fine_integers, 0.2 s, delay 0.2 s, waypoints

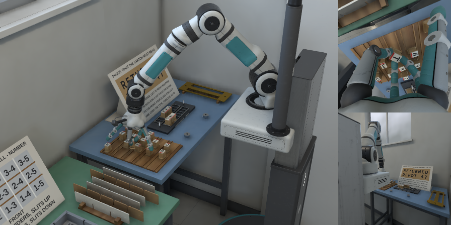R 531 300 92, 9 6 -99, 24 -97 -4, 20, tips 0 -18 146, 100 -33 140, 12 15 147, -10 14 146, -93 -30 143. Base. Camera -392 1678 1220, 41 -76 -51, -88 -47 -1
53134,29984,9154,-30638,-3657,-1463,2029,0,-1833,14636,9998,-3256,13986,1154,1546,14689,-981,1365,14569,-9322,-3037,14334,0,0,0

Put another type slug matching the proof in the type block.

53454,25566,9954,-30367,-5249,-1401,633,0,-1133,14336,9798,-3156,14086,741,865,14306,-748,1177,14449,-9022,-2937,14434,-8,-32,-1
